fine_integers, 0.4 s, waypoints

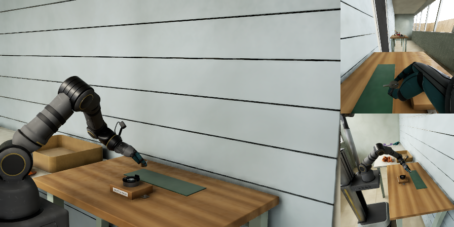R 536 -37 80, 66 -26 -70, -36 -93 0, 10, tips 13 25 104, 12 57 105, 6 37 53. Base. Camera -426 -1062 488, 73 67 -16, 68 -74 0
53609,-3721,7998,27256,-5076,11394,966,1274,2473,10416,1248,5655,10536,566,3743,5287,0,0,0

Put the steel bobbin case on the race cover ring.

45054,-7106,8546,26400,-6643,10877,0,1367,3451,10111,1378,4769,10328,568,3747,5277,13,15,-2
